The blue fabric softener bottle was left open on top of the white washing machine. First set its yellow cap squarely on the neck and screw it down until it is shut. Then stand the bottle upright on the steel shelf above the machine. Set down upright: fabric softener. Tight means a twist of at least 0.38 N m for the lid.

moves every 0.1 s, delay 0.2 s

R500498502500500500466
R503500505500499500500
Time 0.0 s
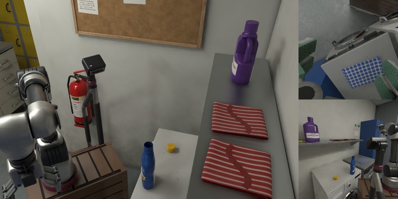C535 R421673369500600500587500549112

R507501510500496500500
R514503520500492500500
R521506531500488500500
R527508540500486500500
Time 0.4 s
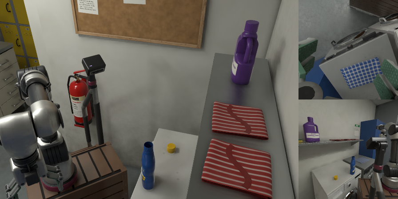C535 R423674372500600500585500552102

R532509544500483500500
R534510547500482499500
R534510547500481499500
R533510548501482499500
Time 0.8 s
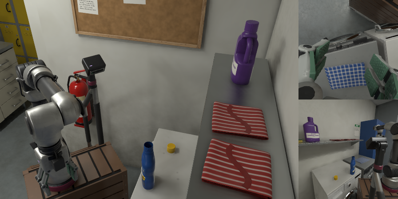C535 R435678387499600500572501570078

R534510547501482499500
R534511548501481499500
R534511548501481499500
R534510548501482499500
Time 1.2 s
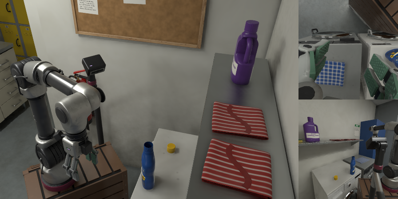C535 R450684409499600499548501587078

R534510547501482499500
R535511547501481499500
R535511547501481499500
R534511548501482499500
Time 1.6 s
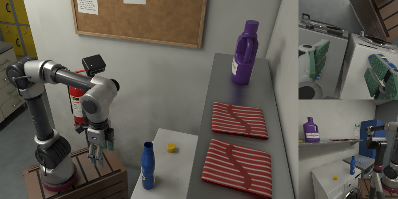C535 R463688426499600499527501596078

R534510548501482499500
R534510547501481499500
R535511547501481499500
R535511547501482499500
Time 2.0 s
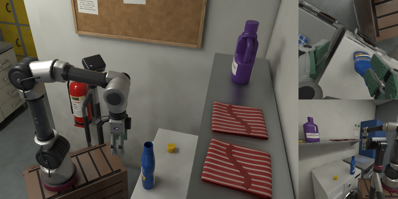C535 R477693445499600499501501600078

R535511548501482499500
R535511547501481499500
R534511547501481500500
R535510547501482499500
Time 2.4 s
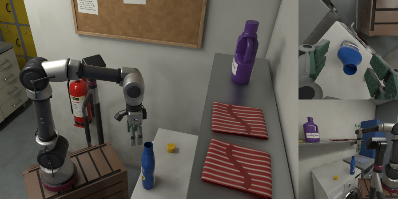C535 R491698464500600499475501597078

R535511548501482499500
R534513547501481499500
R533517545501481500500
R531522542501481500500
